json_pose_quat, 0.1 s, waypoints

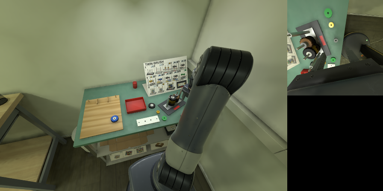R 395 -286 986, 0 0 -100, -95 -32 0, 64. Base. Head -16 46. Camera 18 130 1543, 67 -19 -72, -28 -96 0
{"arm": {"position": [0.395, -0.286, 0.986], "rotation": [0.001, -0.813, 0.582, -0.001], "gripper": 0.064}, "base": [0.000, 0.000, 0.000], "head": [-0.279, 0.802]}

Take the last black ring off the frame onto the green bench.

{"arm": {"position": [0.422, -0.276, 1.013], "rotation": [-0.003, -0.815, 0.580, 0.003], "gripper": 0.076}, "head": [-0.282, 0.801]}
